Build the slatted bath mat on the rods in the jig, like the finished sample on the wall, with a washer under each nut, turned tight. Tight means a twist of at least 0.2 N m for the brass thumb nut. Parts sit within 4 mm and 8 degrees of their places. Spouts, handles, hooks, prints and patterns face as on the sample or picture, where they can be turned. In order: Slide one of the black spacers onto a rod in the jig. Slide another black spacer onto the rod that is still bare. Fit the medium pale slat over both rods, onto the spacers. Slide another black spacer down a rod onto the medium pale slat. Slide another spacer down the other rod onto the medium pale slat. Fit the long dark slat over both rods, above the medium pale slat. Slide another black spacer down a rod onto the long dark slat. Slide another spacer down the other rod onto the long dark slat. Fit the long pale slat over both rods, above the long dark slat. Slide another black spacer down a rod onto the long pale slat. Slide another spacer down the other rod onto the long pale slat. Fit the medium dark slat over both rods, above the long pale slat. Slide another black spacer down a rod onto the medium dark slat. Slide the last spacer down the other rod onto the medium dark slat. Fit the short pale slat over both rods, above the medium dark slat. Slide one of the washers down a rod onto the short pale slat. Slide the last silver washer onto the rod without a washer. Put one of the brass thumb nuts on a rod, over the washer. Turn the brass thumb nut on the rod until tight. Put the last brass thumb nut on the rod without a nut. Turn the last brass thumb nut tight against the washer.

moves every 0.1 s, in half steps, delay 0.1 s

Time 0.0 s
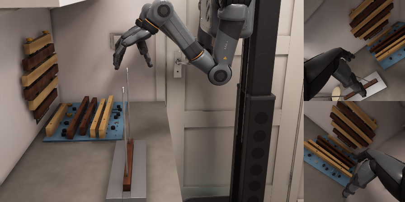C520 R474581655500600500400500495096t517487622i529606624m506607625r482607621e567584680 L485570546500600500600500504096t517513622i529394623m506393625r482393621e567584568

hold
R508506497500502500500e509498511 L494490503500496500500e491500489
R519516492500504500500e524498516 L486474505500492500500e475500472
R535530487500510500500 L473460513500484500500e456496458
R552544479500516500500 L456452520500474500500e435490452
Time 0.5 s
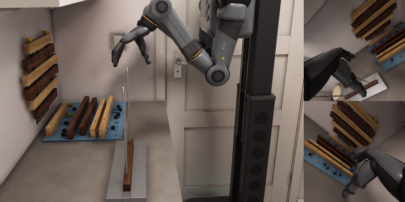C520 R476583654500600500400500497096t517487622i529606623m506607625r482607621e569584682 L483566547500600500600500509096t517513622i529394623m506393625r482393621e564584565

R566554474500520500500 L446454525500468500500e427482450
R572560471500524500500 L442464525500468500500e430478454
R570560473500524500500 L448476523500474502500e444478461
R564556476502520500500 L461484518500482502500e461482467
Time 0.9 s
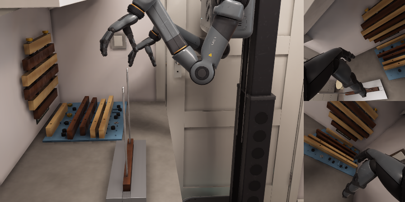C520 R491595648499600499401499514096t517487622i529606623m506607625r482607621e588583680 L471558553500600500595500531096t517513622i529394623m506393625r482393621e549580554

R550542479500514500500 L477492512e478488480
R535528487500510500500 L490498505500498500500e493494493
R519516492 Le500500498
hold
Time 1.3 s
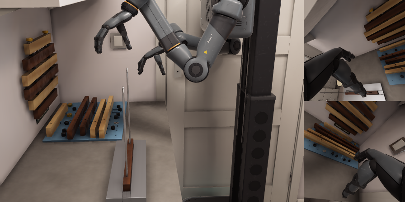C520 R501604644499600500403499524096t517487622i529606623m506607625r482607621e602578679 L467556555500600499593500537096t517513622i529394623m506393625r482393621e543577550

R500502500
hold
hold
B500500503
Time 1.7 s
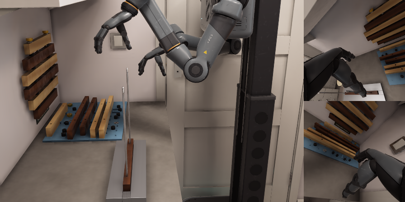C520 R501604644499600500403499524096t517487622i529606623m506607625r482607621e602578679 L466556555500600499593500537096t517513622i529394623m506393625r482393621e543578550

B500500510
B500500521
L502500498 B500500531
B500500540
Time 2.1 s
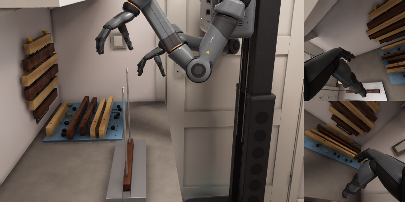C520 R500604641499600500402499520096t517487622i529606623m506607625r482607621e601578679 L469556550500600499591500541096t517513622i529394623m506393625r482393621e545578548

B500500549
R500500498 B500500556
L502500498 B500500563
B500500568
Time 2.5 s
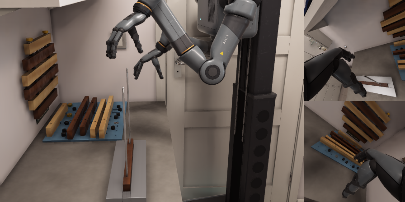C520 R497604626499600500400499505096t517487622i529606623m506607625r482607621e591578680 L481556532500600499584500554096t517513622i529394623m506393625r482393621e555578542

R502500498 B500500573
B500500576
B500500579
B500500580
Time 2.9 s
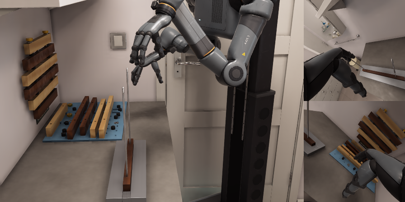C520 R497604604499600500402499482096t517487622i529606623m506607625r482607621e577578678 L502556509500600499570500572096t517513622i529394623m506393625r482393621e572578536

B500500580
B500500578
B500500575
B500500571
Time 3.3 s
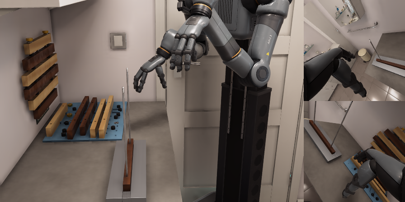C520 R502604582499600500409499459096t517487622i529606623m506607625r482607621e562578673 L530556490500600500550500586096t517513622i529394623m506393625r482393621e591578534

B500500565
B500500558
B500500551
R498500502 B500500543
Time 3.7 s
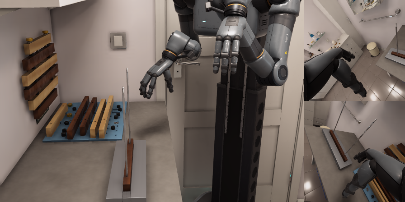C520 R510604565500600499419499442096t517487622i529606623m506607625r482607621e550578665 L555556481500600500533500595096t517513622i529394623m506393625r482393621e607578536

L498498500 B500500534
B500500524
B500500514
R498500502 L496500502
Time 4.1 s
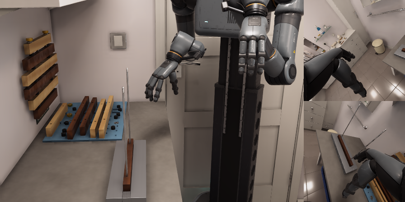C520 R515604558500600499424499434096t517487622i529606623m506607625r482607621e545578661 L568556478500600500523500597096t517513622i529394623m506393625r482393621e616578538

hold
hold
L500500500
hold
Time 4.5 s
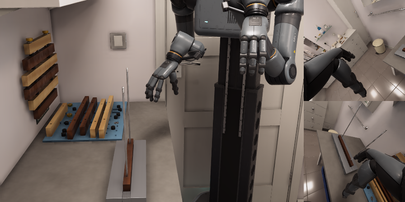C520 R515604558500600499425499434096t517487622i529606623m506607625r482607621e544578661 L568556478500600500523500597096t517513622i529394623m506393625r482393621e616578538

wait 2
Rm500492500r500498500
Rm500470495r502475501
Ri500499500m500447475r505446485
Rm500449455r504442459
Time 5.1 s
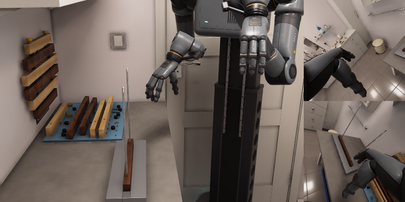C520 R515604558500600499425499434096t517487622i529606623m506595624r483599622e544578661 L568556478500600500523500597096t517513622i529394623m506393625r482393621e616578538

Rm500470458r502463447
Rr500487466
hold
Rm500500498r500500495
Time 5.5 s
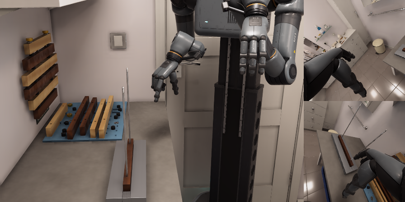C520 R515604558500600499425499434071t517487622i529605624m506544577r487541572e544578661 L568556478500600500523500597096t517513622i529394623m506393625r482393621e616578538

R496500502t500503501i499492501
R485504513500504500500t500508502i499486502
R470510527500510500500t500512502i499485501
R450514545500516500500t500510501i499487500
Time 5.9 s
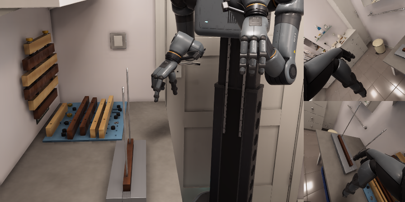C520 R513605559500600499424499435064t517490623i528597625m506544575r487541567e545578662 L568556478500600500523500597096t517513622i529394623m506393625r482393621e616578538

R433518560500522500500t500511500i499489500
R422520567500528502500t500509500i499488500
R420522570500532502500t500510500i499488500
R422522569500534502500t500510500i499488500e510486519
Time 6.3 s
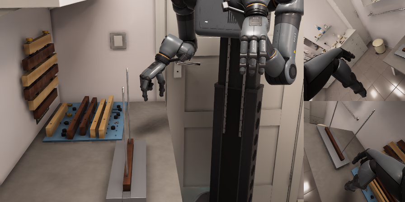C520 R499608571500600499414499448041t517504624i527581625m506544575r487541567e547573669 L568556478500600500523500597096t517513622i529394623m506393625r482393621e616578538

R422522567500536502500t500509500i500495500e509490511
R422522567502534502500t500508500i500496500e508496503
R422522567502534502500t500508500e506500497
R422522569500534502500t500498500i500497500e501502494
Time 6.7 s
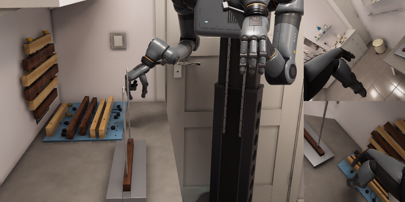C520 R482613586499600500404499472025t517515624i526571625m506544575r487541567e549571672 L568556478500600500523500597096t517513622i529394623m506393625r482393621e616578538

R420522570500534502500t500506499i499492498m500500498r500500499e495506492
R420522570500534502500t500504500i500501500m500500499r500499500e480506496
R420522568500536502500t500505499i500499499e473508492
R422522567502538502500t500503500i501504501m500500501e474514484
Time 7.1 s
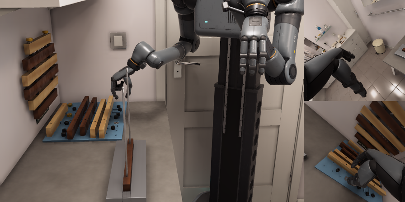C520 R464618601499600500400499498017t517521624i525565624m506544574r487540566e547572671 L568556478500600500523500597096t517513622i529394623m506393625r482393621e616578538

R424522565502538500500
R425520563500536502500r500501500
R427520563500536502500
R427522563502536502500e458516476
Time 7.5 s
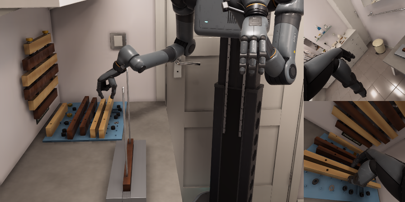C520 R446623616498600500404498527016t517524624i525569625m506544575r487540567e541575667 L568556478500600500523500597096t517513622i529394623m506393625r482393621e616578538

R426522565502536502500e450512477
R422522567500534502500e448508477
R420522568500532500500e444506477
R420522568502530502500e438502478
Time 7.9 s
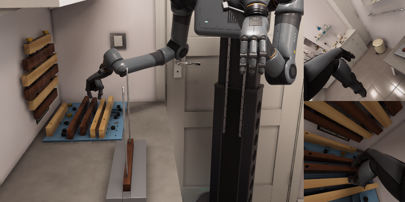C520 R429628630498600501415498552016t517524624i525569625m506544575r487541567e531578661 L568556478500600500523500597096t517513622i529394623m506393625r482393621e616578538

R422522567502528502500e434498478
R422522567500528502500e430494476
R424526565500526502500
R433540556502522502500
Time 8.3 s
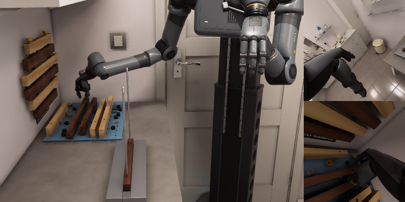C520 R411633646499600501429498570016t517524624i526569625m506544575r487541567e516578656 L568556478500600500523500597096t517513622i529394623m506393625r482393621e616578538

R448548543502516502500
R470542523
R489532507
R498518502
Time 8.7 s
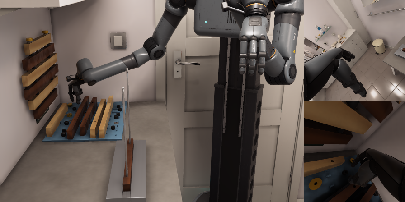C520 R400643656498600502438497579016t517524624i526569625m506544575r487541567e504575650 L568556478500600500523500597096t517513622i529394623m506393625r482393621e616578538

R500506500500500500500
hold
hold
R496512496500498502500
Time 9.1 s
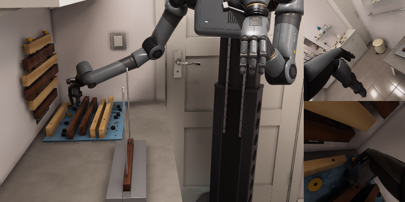C520 R399645656498600502438497579016t517524624i526569625m506544575r487541567e503575649 L568556478500600500523500597096t517513622i529394623m506393625r482393621e616578538

R491524495
R493528495
R498524496
R500514500
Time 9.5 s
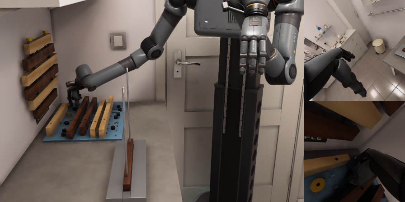C520 R398649655498600502438497578016t517524624i526569625m506544575r487541567e501574647 L568556478500600500523500597096t517513622i529394623m506393625r482393621e616578538

hold
hold
Rt500503500i500497500
Rt500505500i500494500
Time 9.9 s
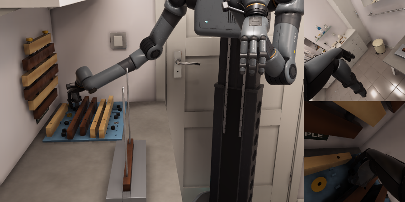C520 R398651655497600502438497578016t517524624i525569625m506544575r487541567e500574646 L568556478500600500523500597096t517513622i529394623m506393625r482393621e616578538

Rt500506500
Rt500505500i500494500
Rt500505500i500494500
Rt500505500i500494500
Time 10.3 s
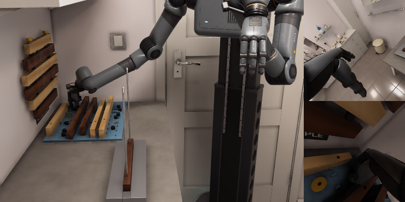C520 R398651655497600502438497578007t517529624i525562625m506544575r487541567e500574646 L568556478500600500523500597096t517513622i529394623m506393625r482393621e616578538

Rt500503499i500497499
Rt501506498i500494497m500500497r500500497
hold
Rt501508498i499493498m500500497r500500497
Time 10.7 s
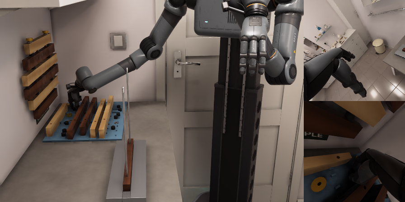C520 R398651655497600502438497578006t517530624i525560625m506544573r487541565e500574646 L568556478500600500523500597096t517513622i529394623m506393625r482393621e616578538

Rm500500497r500500497
hold
Rm500500497r500500497
R500498500
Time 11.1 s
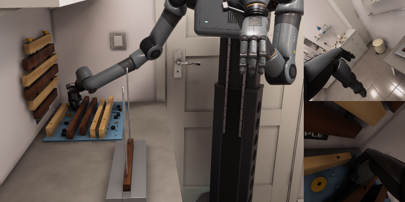C520 R398651655497600502438497578005t516530623i525560625m506544570r487541562e500574646 L568556478500600500523500597096t517513622i529394623m506393625r482393621e616578538

R500482500
R502462498
R508442481500498500500
R519432462500494500500
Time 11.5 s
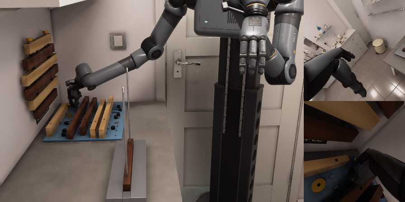C520 R398645654497600502438497578005t516531623i525560625m506544568r487541560e501575648 L568556478500600500523500597096t517513622i529394623m506393625r482393621e616578538

R528438437500488500500e536512517
R537452418500484500500e535512509
R542458408500480498500
R542460408500478498500
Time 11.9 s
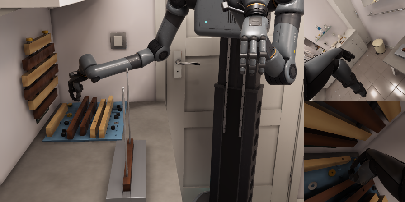C520 R405633639497600502430496571005t516531623i525560625m506544568r487541560e509577651 L568556478500600500523500597096t517513622i529394623m506393625r482393621e616578538

R542460408500478500500
R542460408500478500500
R542458408500478498500
R542458408500478498500e507504489
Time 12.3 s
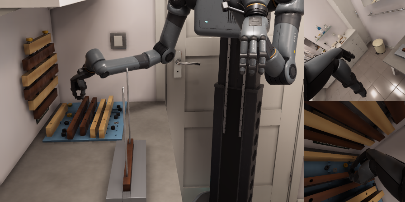C520 R415623619496600502419496558005t516531623i525560625m506544568r487541560e516580649 L568556478500600500523500597096t517513622i529394623m506393625r482393621e616578538

R540460408500478500500e503504490
R540460410500478500500t503507499m500500499r500501499e501506484
R540458408500474498500e498504480
R542458408500472498500t502506499e496502480
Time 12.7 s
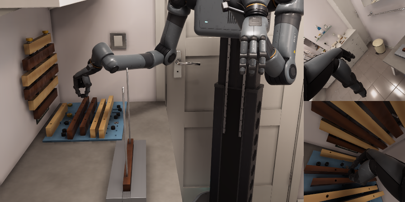C520 R424614599496600501410496543005t517530624i525560625m506544568r487541560e517581646 L568556478500600500523500597096t517513622i529394623m506393625r482393621e616578538

R542460410498472498500r500500501
R542460410498470498500m500500501
R542460410500470500500
R540458408500472500500
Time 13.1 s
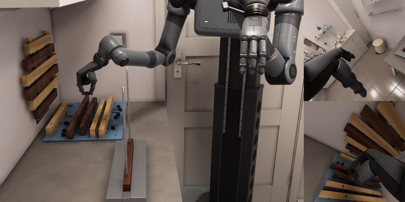C520 R434605578497600500402497522005t517530624i525560625m506544568r487541560e516582641 L568556478500600500523500597096t517513622i529394623m506393625r482393621e616578538

R540458410500472498500
R540458410500470498500e478496462
R542460410498470500500e476496460
R542460410498472500500e478494454
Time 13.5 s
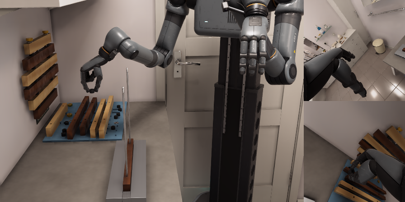C520 R443596558497600500400497500005t517530624i525560625m506544568r487541560e512582633 L568556478500600500523500597096t517513622i529394623m506393625r482393621e616578538

R542458410500472500500
R542458408500470500500
R542460410500472498500
R540458410498474498500
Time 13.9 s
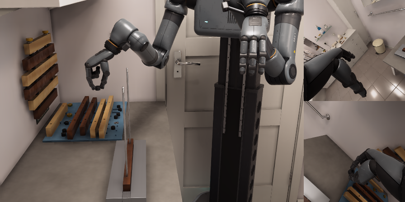C520 R452587538496600500403496478005t517530624i525560625m506544568r487541560e507580621 L568556478500600499523500597096t517513622i529394623m506393625r482393621e616578538

R540458410498474500500
R542460410500476500500
R542458410500478498500
R542458410498478498500
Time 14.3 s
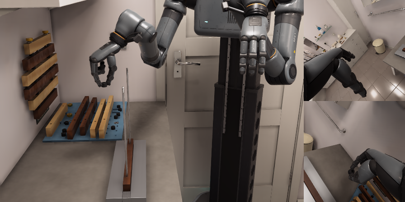C520 R462578518497600499408497460005t517530624i525560625m506544568r487541560e504576607 L568556478500600499523500597096t517513622i529394623m506393625r482393621e616578538

R542458410498478500500e490464437
R542458408498478500500e478456440
R540458410498478500500e475450442
R540460412498480500500m500500499e484448439
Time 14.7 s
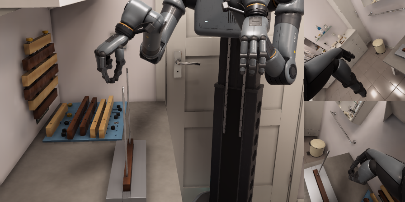C520 R471568498497600499417497445005t517530624i525560625m506544568r487541560e502567592 L568556478500600499523500597096t517513622i529394623m506393625r482393621e616578538

R540462412498482500500r500500499e485442443
R537468420498484500500e491446449
R525490445498490500500
R515512470498494498500
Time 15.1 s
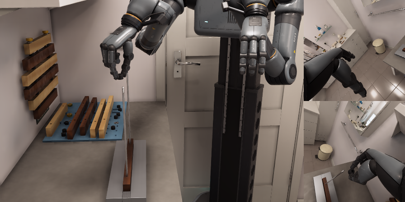C520 R479561480497600498424496435005t517530624i525560625m506544567r487541560e499555579 L568556478500600499523500597096t517513622i529394623m506393625r482393621e616578538

R505514489
R500506498e490496503
hold
R498500500500500500500
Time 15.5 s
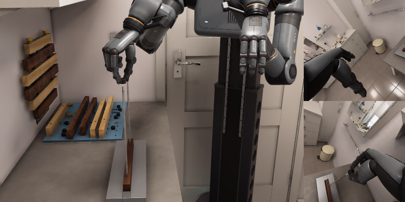C520 R480564477498600498425497434005t517530624i525560625m506544567r487541559e499553577 L568556478500600500523500597096t517513622i529394623m506393625r482393621e616578538

hold
hold
R502504502
R502510502
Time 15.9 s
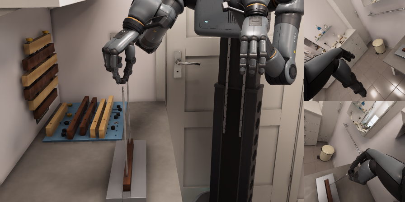C520 R480564477498600498425497434005t517530624i525560625m506544567r487541559e498553577 L568556478500600500523500597096t517513622i529394623m506393625r482393621e616578538

R500514502
R500512502
R500512500
R500510500
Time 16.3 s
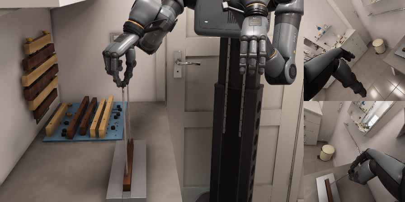C520 R480566477498600498425497434005t517530624i525560625m506544567r487541559e499554578 L568556478500600500523500597096t517513622i529394623m506393625r482393621e616578538

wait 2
R500500500
hold
R502502500
R500516502
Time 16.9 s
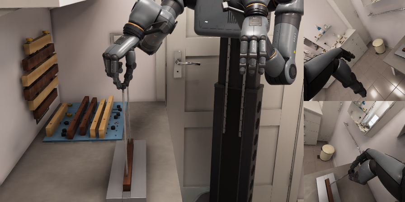C520 R480568477498600498425497434005t517530624i525560625m506544567r487541559e499555579 L568556478500600500523500597096t517513622i529394623m506393625r482393621e616578538

R498530502496500496500
R496532502489500485500
R494530505482500476500
R494526505479500472500
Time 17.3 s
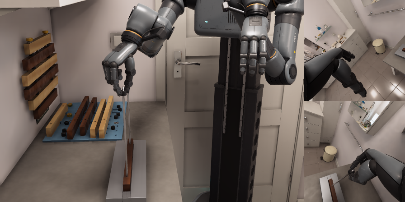C520 R480573477505600492425499434005t517530624i525560625m506544567r487541559e499558581 L568556478500600500523500597096t517513622i529394623m506393625r482393621e616578538

R494526505477500472500
R496532504479500472500
R496544504482500474500
R496568502489500485500
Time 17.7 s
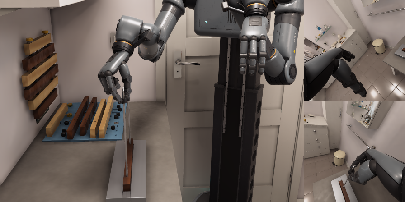C520 R480580478527594477426505433005t517530624i525560625m506544567r487541559e501565588 L568556478500600500523500597096t517513622i529394623m506393625r482393621e616578538

R498594500
R500606500e504514522
R500606500e492508521
R500606502i500494499r500500501e499508514
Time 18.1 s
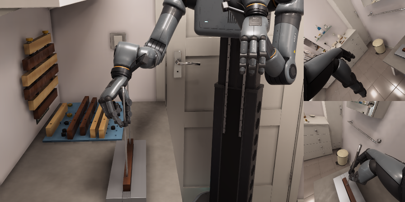C520 R480600477531592474426506433005t517530624i525560625m506544567r487541559e503569594 L568556478500600500523500597096t517513622i529394623m506393625r482393621e616578538

R500604500m500500501e512508503
R500604500e508502497
R502602500i499493498e501496492
R500592500i499492497e503492486
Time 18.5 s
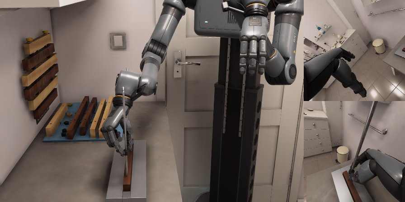C520 R480624478531592474426506433005t517530624i525561626m506544568r487541560e504570595 L568556478500600500523500597096t517513622i529394623m506393625r482393621e616578538

R500578500t501505499i499494498e502490482
R500556500t501502500i500499500e505490484
R500532500t500499500i500501500e509494487
R500514502t500499500i500502500e507498493
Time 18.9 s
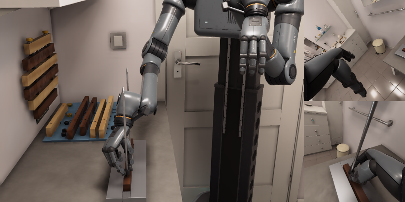C520 R479639477531591474426506433006t517530624i525561626m506544568r487541560e504568591 L568556478500600500523500597096t517513622i529394623m506393625r482393621e616578538

R500504500t500498500i500502500e502500498
Rt500498500i500503500
Rt500495500i500506500m500500501r500500501
Rt500493499i501507499m500500504r500499503
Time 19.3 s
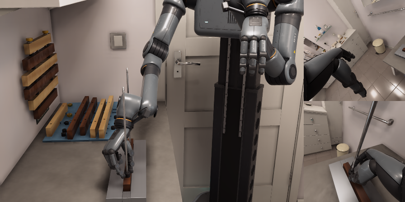C520 R479641478531591474426506433010t517527624i525564626m506544568r487541560e505568590 L568556478500600500523500597096t517513622i529394623m506393625r482393621e616578538

Rt500496499m500500505r500499505
Rt500499500i500502500m500500504
R500494502m500500503r500500503
R494478505498502498500i500499500
